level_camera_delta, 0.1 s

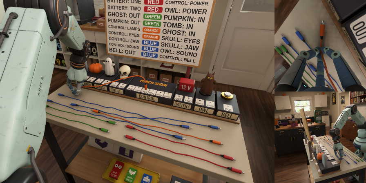R -326 469 685, -28 96 -2, 96 28 5, 0, tips 0 -5 149, 5 5 149, -6 4 149. Base. Camera 491, 0 56 83, 100 0 0

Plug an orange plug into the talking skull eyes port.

R500500500500500500511t500517491i482488487m519489487 B500500500
